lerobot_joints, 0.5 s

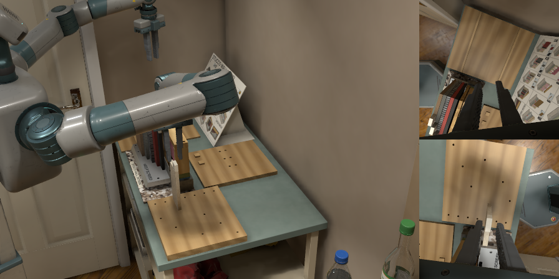R joints 110 38 -115 126 -85 71 15, 482 -162 242, 0 0 -100, -94 35 0, 26. L joints 102 36 -92 59 -85 99 -58, 752 365 374, 0 0 -100, 99 16 0, 26. Torso joints 836. Base. Camera -294 -1380 1146, 52 69 -51, 78 -62 -4
{"right_j1.pos": 109.6, "right_j2.pos": 37.5, "right_j3.pos": -114.6, "right_j4.pos": 126.1, "right_j5.pos": -84.5, "right_j6.pos": 71.0, "right_j7.pos": 14.7, "right_grip.pos": 21, "left_j1.pos": 101.9, "left_j2.pos": 35.9, "left_j3.pos": -91.5, "left_j4.pos": 58.6, "left_j5.pos": -84.7, "left_j6.pos": 99.5, "left_j7.pos": -58.1, "left_grip.pos": 20, "t1.pos": 836.4, "forward.pos": 0.0, "left.pos": 0.0, "turn_left.pos": 0.0}

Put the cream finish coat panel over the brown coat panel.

{"right_j1.pos": 109.5, "right_j2.pos": 37.2, "right_j3.pos": -114.6, "right_j4.pos": 125.8, "right_j5.pos": -84.6, "right_j6.pos": 71.0, "right_j7.pos": 14.8, "right_grip.pos": 21, "left_j1.pos": 101.9, "left_j2.pos": 35.9, "left_j3.pos": -91.5, "left_j4.pos": 58.6, "left_j5.pos": -84.7, "left_j6.pos": 99.5, "left_j7.pos": -58.1, "left_grip.pos": 20, "t1.pos": 836.4, "forward.pos": 0.1, "left.pos": 0.0, "turn_left.pos": 0.0}
